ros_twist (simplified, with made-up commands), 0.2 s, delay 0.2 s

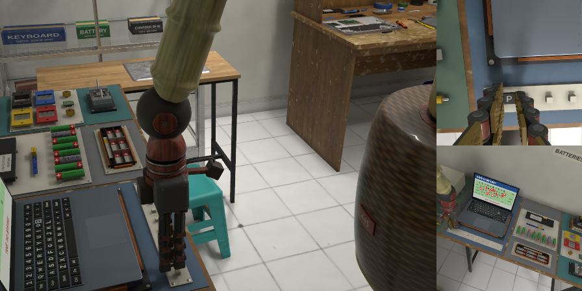R 553 -22 37, 0 0 -100, 15 -99 0, 15. Base. Camera 598 672 628, -16 -87 -47, -98 18 1

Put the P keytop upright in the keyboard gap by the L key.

twist: {linear: {x: 0.311, y: -0.215, z: 0.030}, angular: {x: 0.00, y: 0.00, z: 0.00}}
gripper: {position: 0.008}
cmd_vel: {linear: {x: 0.000, y: 0.000}, angular: {z: 0.00}}
